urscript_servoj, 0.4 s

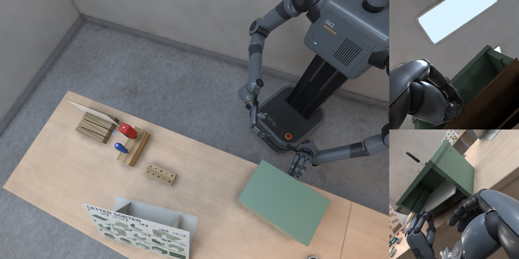R joints 8 34 -38 110 91 -29 33, 455 58 78, -31 94 -13, 94 28 -17, 36, tips 17 21 124, 26 73 125, 6 73 124, -15 73 121. L joints 12 45 -62 72 -100 -93 138, 522 265 65, 95 30 3, -2 16 -99, 0, tips 16 -45 122, 24 -53 124, 6 -51 125, -13 -52 121. Torso joints 622. Base. Camera 886 170 1094, -14 -32 -94, -78 61 -9
servoj([0.1433, 0.5962, -0.6711, 1.9275, 1.5797, -0.5133, 0.5689]) # right
rq_move(159) # right
set_thumb([0.017, 0.021, 0.124]) # right
set_index([0.026, 0.073, 0.125]) # right
set_middle([0.006, 0.073, 0.124]) # right
set_ring([-0.015, 0.073, 0.121]) # right
servoj([0.2110, 0.7910, -1.0842, 1.2580, -1.7432, -1.6243, 2.4050]) # left
rq_move(255) # left
set_thumb([0.016, -0.045, 0.122]) # left
set_index([0.024, -0.053, 0.124]) # left
set_middle([0.006, -0.051, 0.125]) # left
set_ring([-0.013, -0.052, 0.121]) # left
set_torso([0.622])
set_base([0.000, 0.000, 0.0000])

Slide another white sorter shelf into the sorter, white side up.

servoj([0.2537, 0.7678, -1.0724, 1.1873, -1.7315, -1.5931, 2.4431]) # left
set_thumb([0.017, -0.044, 0.122]) # left
set_index([0.024, -0.052, 0.124]) # left
set_middle([0.006, -0.050, 0.124]) # left
set_ring([-0.013, -0.050, 0.121]) # left
set_base([0.000, 0.000, 0.0003])
